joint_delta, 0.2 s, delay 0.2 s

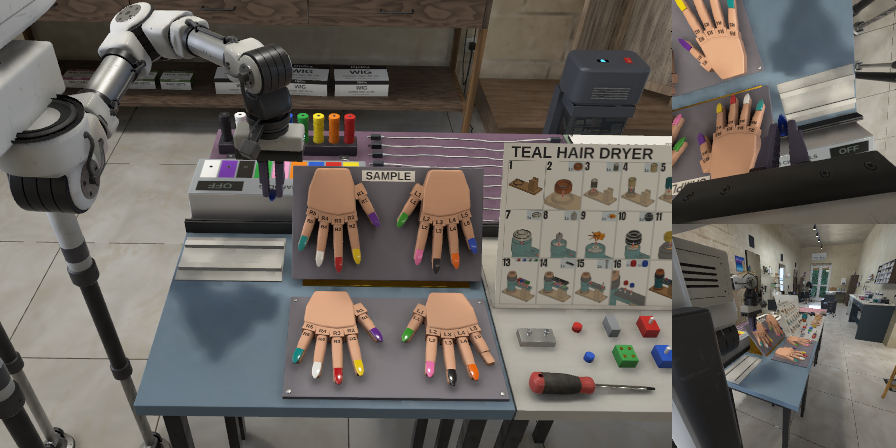R joints -91 102 71 132 -112 -95 43, 548 126 1054, 0 0 -100, -100 -5 0, 12. Torso joints 662. Base. Camera 722 -694 1665, -6 77 -64, 100 9 2

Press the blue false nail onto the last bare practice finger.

R679547556407504539379488
